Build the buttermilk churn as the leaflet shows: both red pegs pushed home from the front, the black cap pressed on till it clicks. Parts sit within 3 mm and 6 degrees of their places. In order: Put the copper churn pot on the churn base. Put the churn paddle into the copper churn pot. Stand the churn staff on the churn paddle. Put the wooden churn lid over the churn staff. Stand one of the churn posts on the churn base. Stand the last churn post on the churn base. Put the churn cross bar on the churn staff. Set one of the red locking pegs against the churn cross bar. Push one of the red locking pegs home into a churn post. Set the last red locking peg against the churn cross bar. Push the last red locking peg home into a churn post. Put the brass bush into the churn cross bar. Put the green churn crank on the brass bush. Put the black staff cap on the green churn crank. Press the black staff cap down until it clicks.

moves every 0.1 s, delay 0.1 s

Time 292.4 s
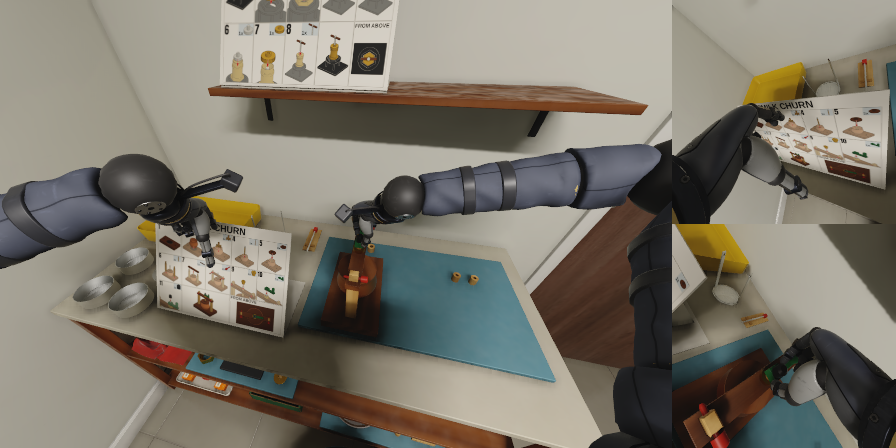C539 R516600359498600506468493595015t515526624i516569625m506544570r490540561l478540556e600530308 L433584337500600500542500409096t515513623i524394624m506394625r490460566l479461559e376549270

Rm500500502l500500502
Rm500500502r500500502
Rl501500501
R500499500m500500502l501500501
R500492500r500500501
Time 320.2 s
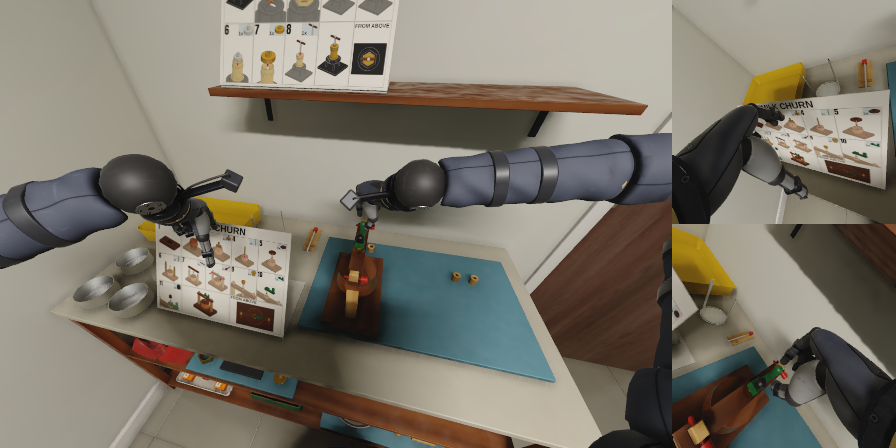C539 R516584358493598521469478592015t515525624i515568625m506543575r490540567l478539560e604527303 L433585337500600500542500409096t515513623i524394624m506394625r490460566l479461559e376549270

R499502501496500499500
R499502501496500499500
R500503501496500499500
R500503501497500499500
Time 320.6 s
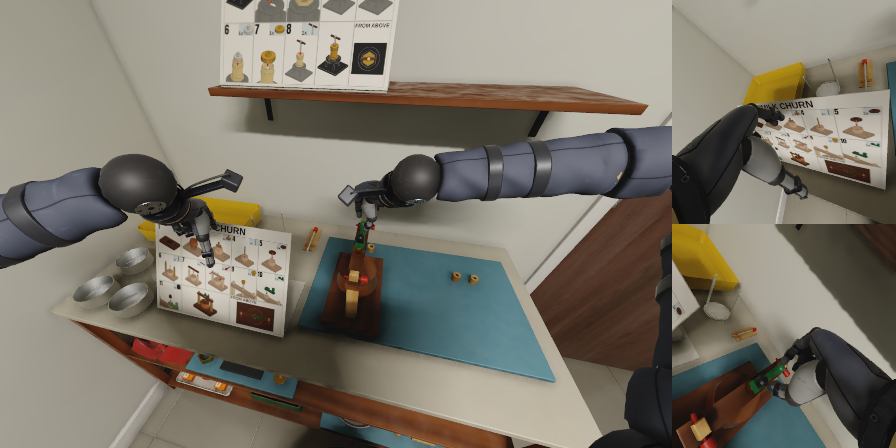C539 R516585359495599516469484593015t515525624i515568625m506543575r490540567l478539560e603525304 L433585337500600500542500409096t515513623i524394624m506394625r490460566l479461559e376549270

R500502501497500499500
R499502501496500499500
R499502501496500498500
R499503501497500498500
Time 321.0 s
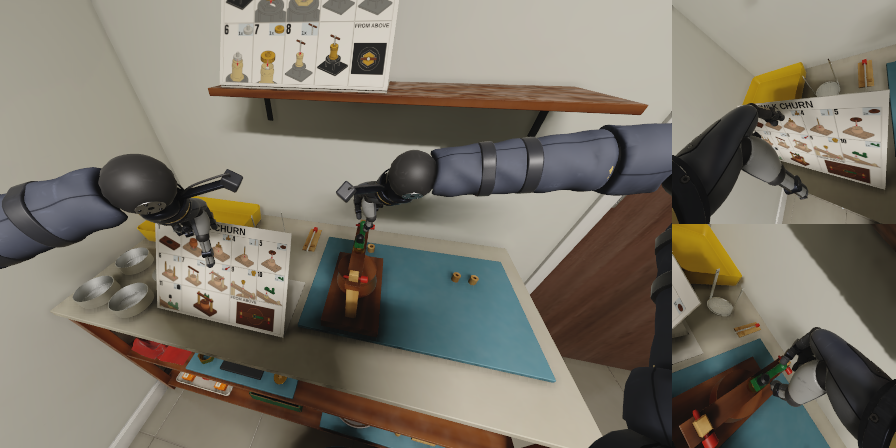C539 R516587359496599510468489594015t515525624i515568625m506543575r490540567l478539560e601525305 L433584337500600500542500409096t515513623i524394624m506394625r490460566l479461559e376549270

R500502501497500499500
R500502501496500499500
R500502501496500499500
R499503501497500499500
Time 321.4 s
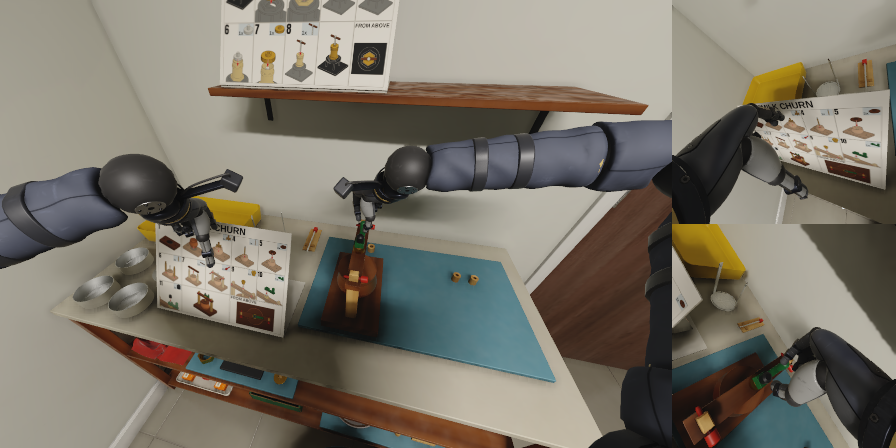C539 R516588359498600506468494595015t515525624i515568625m506543575r490540567l478539560e599524306 L433584337500600500542500409096t515513623i524394624m506394625r490460566l479461559e376549270

R499504501497500499500
R500507501
R500511500499500500500
R500514499
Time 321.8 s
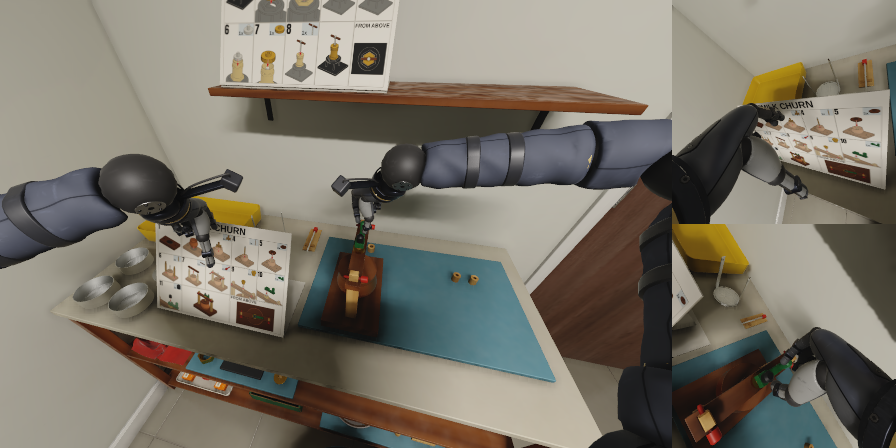C539 R516590360500600500468500595015t515525624i515568625m506543575r490540567l478539560e598525307 L433584337500600500542500409096t515513623i524394624m506394625r490460566l479461559e376549270

R500514500e497503503
R500515500
R500514500
R500511500
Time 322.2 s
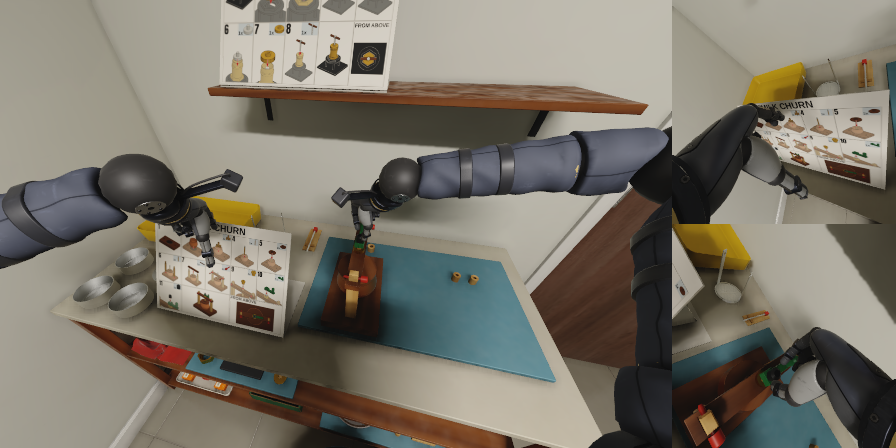C539 R516596359500600500468500595015t515525624i515568625m506543575r490540567l478539560e597527308 L433584337500600500542500409096t515513623i524394624m506394625r490460566l479461559e376549270

hold
hold
hold
Rt500504500i500496500
hold
